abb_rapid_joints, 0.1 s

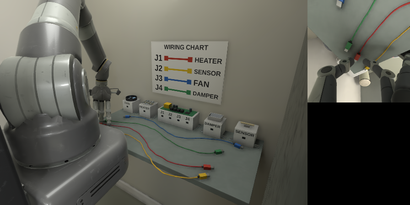R joints -45 51 -11 88 -142 -53 -14, 517 399 56, -11 9 -99, -65 -76 0, 24, tips 0 -25 176, 30 124 157, 0 22 178, -30 124 157. Torso joints 874. Base. Camera -107 -310 467, 81 48 -35, 50 -87 -2
MoveAbsJ [-45.4,50.8,-11.3,88.1,-142.4,-53.4,-14.3], vmax, fine, tool0;
g_MoveTo 23.6;
Set_thumb [0.0,-25.0,175.7];
Set_index [30.3,124.4,157.3];
Set_middle [0.0,21.9,177.7];
Set_ring [-30.3,124.4,157.2];
Set_torso [874.4];
Set_base [0.0,0.0,0.0];

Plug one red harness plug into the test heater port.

MoveAbsJ [-45.4,51.3,-11.2,87.9,-142.3,-52.9,-14.5], vmax, fine, tool0;
g_MoveTo 23.9;
Set_thumb [0.0,-25.2,175.6];
Set_index [30.3,124.7,157.4];
Set_middle [0.0,22.2,177.8];
Set_ring [-30.3,124.7,157.4];
Set_base [-0.2,0.0,0.0];
